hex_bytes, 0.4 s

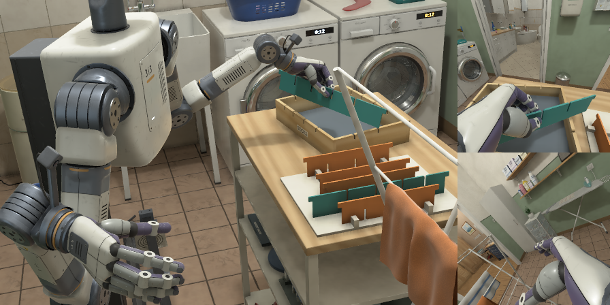R -123 502 736, 94 27 20, 22 -4 -97, 96, tips 15 -12 123, 21 106 124, 4 106 125, -13 107 122, -28 104 102. L 236 684 1748, 45 81 -39, -72 7 -70, 0, tips 16 -40 124, 22 -55 125, 4 -53 125, -12 -50 122, -28 -52 109. Base. Camera 851, -3 44 90, 100 8 0

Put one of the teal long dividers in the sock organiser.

80080080080080080000080080080080080080080080080080080080080080080058568C7927029AAAF5FFF800800800800800800800800800800800800800800800800800800
